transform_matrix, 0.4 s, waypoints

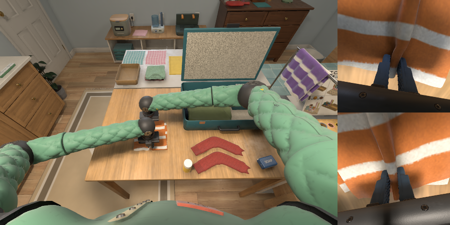R 645 109 820, 0 0 -100, -7 100 0, 15. L 504 100 819, 1 0 -100, 7 -100 0, 15. Base. Head 0 52. Camera 121 -14 1620, 62 1 -79, 0 -100 -1
right matrix: -0.998 -0.069 0.003 0.645 -0.069 0.998 0.004 0.109 -0.003 0.003 -1.000 0.820; gripper: 0.015
left matrix: 0.997 0.073 0.011 0.504 0.073 -0.997 0.002 0.100 0.011 -0.001 -1.000 0.819; gripper: 0.015
base: 0.000 0.000 0.000
head: 0.001 0.908

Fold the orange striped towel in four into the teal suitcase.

right matrix: -0.998 -0.069 0.004 0.645 -0.069 0.998 -0.004 0.109 -0.004 -0.004 -1.000 0.817; gripper: 0.008
left matrix: 0.997 0.073 0.006 0.503 0.073 -0.997 0.003 0.100 0.006 -0.002 -1.000 0.817; gripper: 0.008
head: -0.001 0.907
